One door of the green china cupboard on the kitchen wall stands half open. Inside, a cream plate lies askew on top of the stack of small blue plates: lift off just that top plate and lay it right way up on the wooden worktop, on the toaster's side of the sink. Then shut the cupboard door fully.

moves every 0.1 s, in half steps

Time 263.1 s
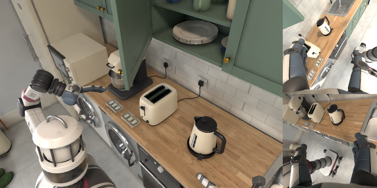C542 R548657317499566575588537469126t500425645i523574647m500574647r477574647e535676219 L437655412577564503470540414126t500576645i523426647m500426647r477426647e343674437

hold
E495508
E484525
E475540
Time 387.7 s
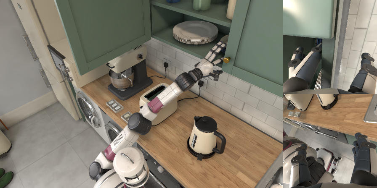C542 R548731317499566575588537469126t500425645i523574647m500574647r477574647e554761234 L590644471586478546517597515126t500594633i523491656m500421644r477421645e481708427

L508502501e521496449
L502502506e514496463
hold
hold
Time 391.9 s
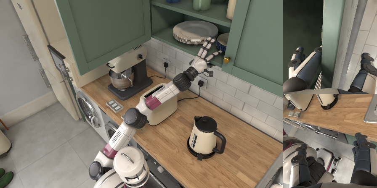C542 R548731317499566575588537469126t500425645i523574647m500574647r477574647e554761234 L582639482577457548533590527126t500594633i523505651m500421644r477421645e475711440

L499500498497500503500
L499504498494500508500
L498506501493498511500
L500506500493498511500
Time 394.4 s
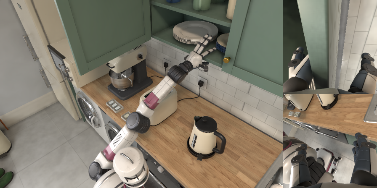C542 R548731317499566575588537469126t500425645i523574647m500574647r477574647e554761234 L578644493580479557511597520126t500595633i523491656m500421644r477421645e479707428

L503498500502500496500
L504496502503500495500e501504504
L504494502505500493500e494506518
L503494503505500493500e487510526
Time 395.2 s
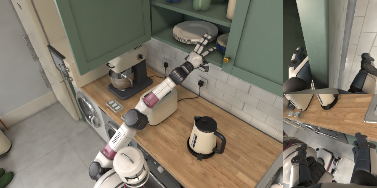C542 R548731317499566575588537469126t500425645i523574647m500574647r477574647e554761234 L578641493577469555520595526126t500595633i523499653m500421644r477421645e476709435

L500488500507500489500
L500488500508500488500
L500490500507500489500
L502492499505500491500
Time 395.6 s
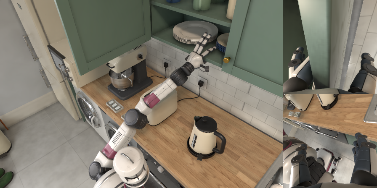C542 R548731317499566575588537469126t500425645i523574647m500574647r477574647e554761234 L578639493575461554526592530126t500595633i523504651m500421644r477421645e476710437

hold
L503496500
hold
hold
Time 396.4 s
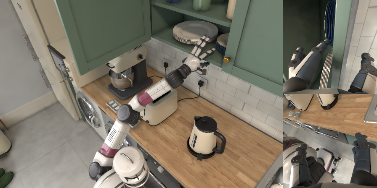C542 R548731317499566575588537469126t500425645i523574647m500574647r477574647e554761234 L573639480580471553520595523126t500594633i523491656m500421644r477421645e466706443

L476502442490508516500e476496515
hold
L503504500
hold
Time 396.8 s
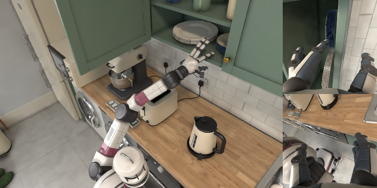C542 R548731317499566575588537469126t500425645i523574647m500574647r477574647e554761234 L571640475582476551516597520126t500594633i523491656m500421644r477421645e463706445

L501500504
L508508532496496498500
L518518563492490496500
L523520572491488495500
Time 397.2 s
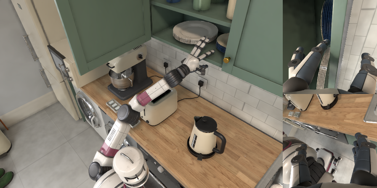C542 R548731317499566575588537469126t500425645i523574647m500574647r477574647e554761234 L573642484580477556516597517126t500594633i523491656m500421644r477421645e466707444

L521516563492488496500
L519510542494492499500
L519506520496498501500
L516502507
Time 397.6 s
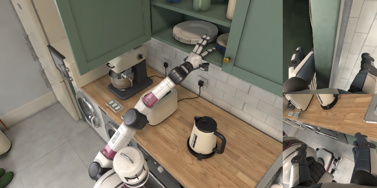C542 R548731317499566575588537469126t500425645i523574647m500574647r477574647e554761234 L577644492577479560516598513126t500594633i523491656m500421644r477421645e475707435

L511502501
L506502498e520496468
Le514498476
hold
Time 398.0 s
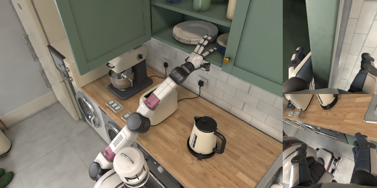C542 R548731317499566575588537469126t500425645i523574647m500574647r477574647e554761234 L578644492577479560516598513126t500594633i523491656m500421644r477421645e480707427

hold
hold
hold
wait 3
L501502502
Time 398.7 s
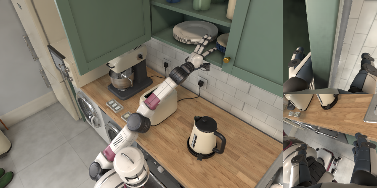C542 R548731317499566575588537469126t500425645i523574647m500574647r477574647e554761234 L578644492577479560516598513126t500595633i523491656m500421644r477421645e480707427

hold
hold
L503500503502500499500
L503498503503500497500
L503496503505500496500e496504511
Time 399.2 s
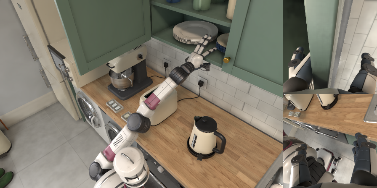C542 R548731317499566575588537469126t500425645i523574647m500574647r477574647e554761234 L578644492577478560517598513126t500595633i523491656m500421644r477421645e480707427

L503494503506500492500e491502523
L501492504508500491500
L501492502508500491500
L501490502507500489500
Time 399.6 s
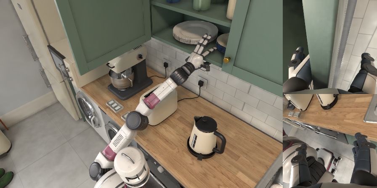C542 R548731317499566575588537469126t500425645i523574647m500574647r477574647e555761234 L579643492576472559522596518126t500595633i523496654m500421644r477421645e477708432

L501490502507500489500
L501488502510500490500
L500488500511500488500
hold
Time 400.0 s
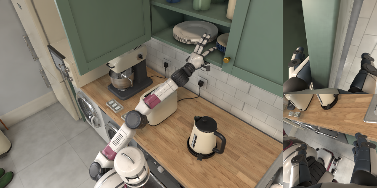C542 R548731317499566575588537469126t500425645i523574647m500574647r477574647e555761234 L579641493574463557528593523126t500595633i523503652m500421644r477421645e476708434

L502494499503500495500
hold
hold
hold
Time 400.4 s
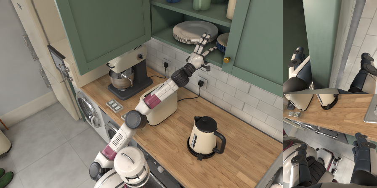C542 R548731317499566575588537469126t500425645i523574647m500574647r477574647e555761234 L579640493573462557530592524126t500594633i523504652m500421644r477421645e476708434

L501498494
L502498490500502497500
L503496485
L504496479499504498500
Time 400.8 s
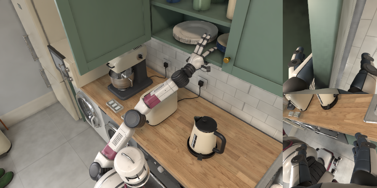C542 R548731317499566575588537469126t500425645i523574647m500574647r477574647e555761234 L579640491573461556530592524126t500594633i523504652m500421644r477421645e475707435

L504496473500504500500
L506496472502504499500
L507496471500504497500e497500505
L509496470499504498500
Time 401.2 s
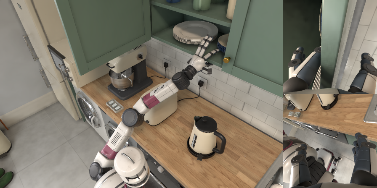C542 R548731317499566575588537469126t500425645i523574647m500574647r477574647e555761234 L580640485575461554531592523126t500594633i523504652m500421644r477421645e472706437

L510496471500504500500
L511498473500506500500
L511498478
L507498484499504498500
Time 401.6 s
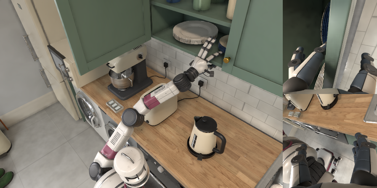C542 R548731317499566575588537469126t500425645i523574647m500574647r477574647e554761234 L582640480577462551531592522126t500594633i523504651m500421644r477421645e472706436

L507498486
L504496492
hold
hold
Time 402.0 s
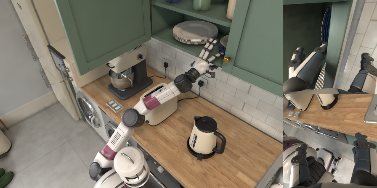C542 R548731317499566575588537469126t500425645i523574647m500574647r477574647e554761234 L583640478577462550532592522126t500594633i523505651m500421644r477421645e473706435

hold
L499502498500500497500
L499506498
L498506501497500503500
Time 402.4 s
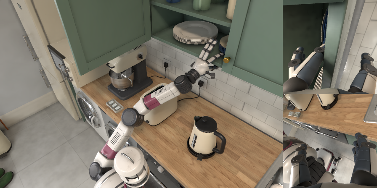C542 R548731317499566575588537469126t500425645i523574647m500574647r477574647e554761234 L583641478577461550532592522126t500594633i523504652m500421644r477421645e472706436

L500504500495500507500
L500506500493500511500
L500510500490500513500
L500512500489500515500e509502492
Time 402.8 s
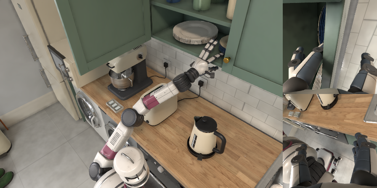C542 R548731317499566575588537469126t500425645i523574647m500574647r477574647e554761234 L583642478580471552524596517126t500594633i523496654m500421644r477421645e472705435

L499512498489500515500
L497510500493500511500
L495504494
L503498487503506503500
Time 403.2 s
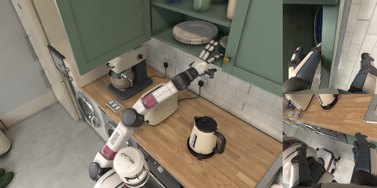C542 R548731317499566575588537469126t500425645i523574647m500574647r477574647e554761234 L583644477582478553518598513126t500594633i523491656m500421644r477421645e472704434

L512496480507510505500
L517498476505508503500
L518500475501506502500
L519500479500504500500
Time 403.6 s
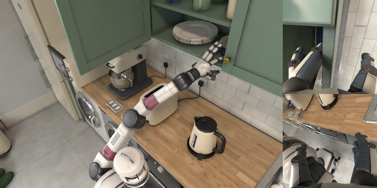C542 R548731317499566575588537469126t500425645i523574647m500574647r477574647e554761234 L586644472586479547516598514126t500594633i523491656m500421644r477421645e474705432

L520500481500504500500
L523498481500504500500
L522498482500504500500
L516500492
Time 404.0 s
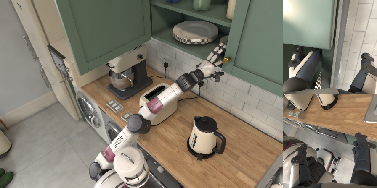C542 R548731317499566575588537469126t500425645i523574647m500574647r477574647e554761234 L591644468587479545516598514126t500595633i523491656m500421644r477421645e480706425

L507502502
L502502506
L499500506
hold
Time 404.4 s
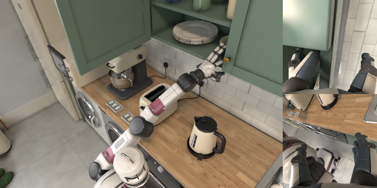C542 R548731317499566575588537469126t500425645i523574647m500574647r477574647e554761234 L591644469587479545517598514126t500595633i523490656m500421644r477421645e484707420

hold
hold
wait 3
L503498500503500497500
L503496500503500495500
